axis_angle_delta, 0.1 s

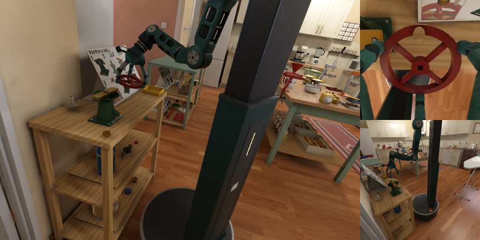R 430 152 164, 17 9 -98, 8 -99 -8, 122, tips 0 -69 154, 61 35 153, -60 35 153. Base. Camera -400 632 438, 62 -66 -43, -67 -73 15

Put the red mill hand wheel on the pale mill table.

position: 0.8 -2.4 -4.7; rotation: -0.51 0.86 -0.01 5.1; gripper: 10.7; thumb: 0.0 2.1 0.1; index: -3.6 -2.0 -0.2; middle: 3.5 -2.0 -0.2
base: 0.0 0.0 0.0
